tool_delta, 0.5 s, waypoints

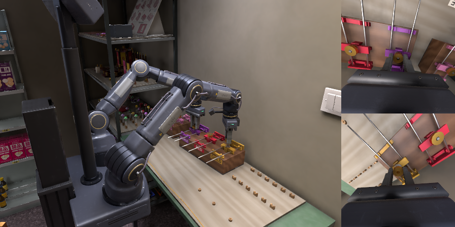R 272 561 1037, 0 100 0, 1 0 100, 28. L 129 580 1244, 0 100 0, -63 0 78, 28. Base. Camera 1522, -1 37 93, 100 2 0

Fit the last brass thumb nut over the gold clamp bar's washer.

R499500504501499500472 L500500502500500500473
